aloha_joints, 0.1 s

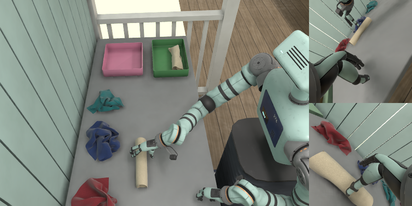R joints 52 6 -38 83 18 -90 78, 603 21 84, 29 0 -96, 96 2 29, 78, tips 13 -7 104, 18 82 106, 4 86 105. L joints -9 2 -3 144 44 -104 22, 338 201 38, 8 -2 -100, -96 26 -9, 27, tips 13 -20 104, 18 -59 106, 3 -60 105. Torso joints 237. Base. Camera 542 549 1067, 0 -65 -76, -100 2 -2
[-0.165, 0.038, -0.054, 2.515, 0.760, -1.814, 0.391, 0.34, 0.013, -0.020, 0.104, 0.018, -0.059, 0.106, 0.003, -0.060, 0.105, 0.915, 0.105, -0.656, 1.444, 0.322, -1.577, 1.367, 0.97, 0.013, -0.007, 0.104, 0.018, 0.082, 0.106, 0.004, 0.086, 0.105, 0.237, 0.000, 0.000, 0.000]

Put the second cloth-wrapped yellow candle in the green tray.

[-0.165, 0.038, -0.053, 2.516, 0.761, -1.816, 0.392, 0.34, 0.013, -0.020, 0.104, 0.018, -0.059, 0.105, 0.003, -0.060, 0.105, 0.937, 0.117, -0.674, 1.389, 0.362, -1.548, 1.376, 0.89, 0.013, -0.004, 0.104, 0.018, 0.083, 0.105, 0.004, 0.081, 0.105, 0.237, 0.000, 0.000, 0.000]
